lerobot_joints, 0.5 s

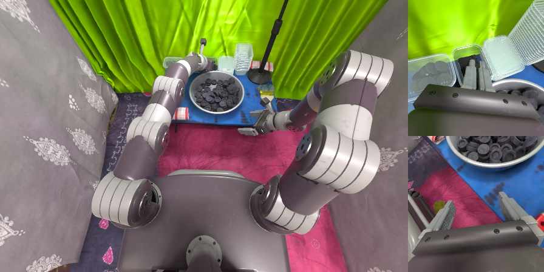R joints 22 22 45 104 92 42 12, 423 -178 59, 39 56 -73, 83 -55 2, 94. L joints -12 88 -8 38 48 16 123, 781 -9 68, 70 -36 -62, -46 -89 0, 8. Torso joints 134. Camera 5 2 739, 45 1 -89, 3 -100 0
{"right_j1.pos": 22.3, "right_j2.pos": 21.7, "right_j3.pos": 44.8, "right_j4.pos": 103.9, "right_j5.pos": 92.2, "right_j6.pos": 41.7, "right_j7.pos": 12.2, "right_grip.pos": 100, "left_j1.pos": -11.7, "left_j2.pos": 88.2, "left_j3.pos": -8.2, "left_j4.pos": 37.9, "left_j5.pos": 48.2, "left_j6.pos": 16.4, "left_j7.pos": 123.2, "left_grip.pos": 8, "t1.pos": 134.0}

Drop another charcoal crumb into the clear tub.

{"right_j1.pos": 22.4, "right_j2.pos": 21.8, "right_j3.pos": 44.8, "right_j4.pos": 103.8, "right_j5.pos": 92.1, "right_j6.pos": 41.7, "right_j7.pos": 12.3, "right_grip.pos": 100, "left_j1.pos": -11.7, "left_j2.pos": 91.4, "left_j3.pos": -9.0, "left_j4.pos": 34.1, "left_j5.pos": 48.1, "left_j6.pos": 16.6, "left_j7.pos": 123.3, "left_grip.pos": 8, "t1.pos": 134.0}
